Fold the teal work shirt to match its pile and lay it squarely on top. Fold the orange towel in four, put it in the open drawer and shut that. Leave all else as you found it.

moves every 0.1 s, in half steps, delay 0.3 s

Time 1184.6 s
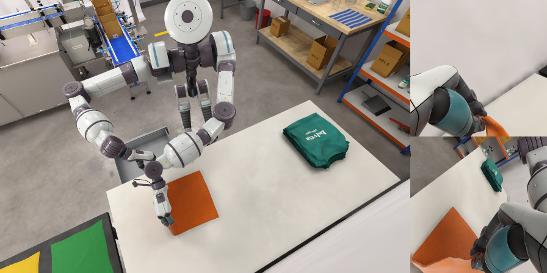C554 R417765385517590459592500538000t520547654i530562655m507563654e312708478 L443765322513594468464534587000t519450653i530435656m506442651e514720440

hold
R509502505502500500500 L510504503502500500500
R521504508 L521506508
R534508512502502502500 L533510510504500502500
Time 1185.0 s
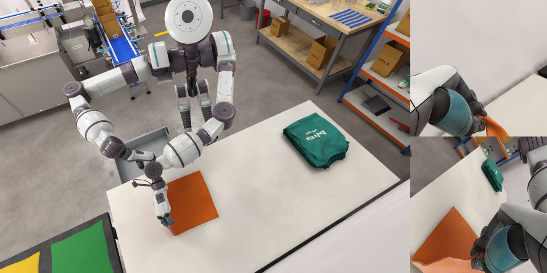C554 R417766385517590459592500538000t520547654i530562655m507563654e312708478 L443765322513594468464534587000t519450653i530435656m506442651e513720440

R544510515502502502500 L542514513506502501500
R548514519502502502500 L550518516506502503500
R551518520504502502500 L552520518506502503500e561508501
R551520520504502502500 L553522520508500503500
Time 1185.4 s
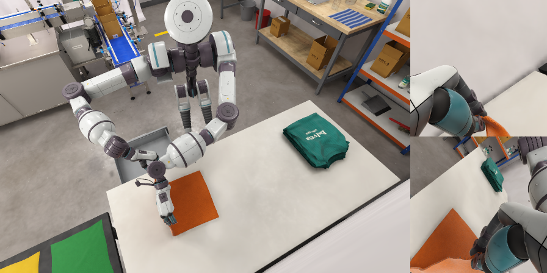C554 R423767387516591461593500537000t520547654i530562655m507563654e313709475 L448767324512595471464532588000t519450653i530435656m506442651e520722440

R553522520504500502500 L551524520508500503500
R550528518504500502500e517502472 L551530520508500503500
R550530518504500502500e521504469 L550532518508500503500
R546530517504500502500 L550532516508500503500
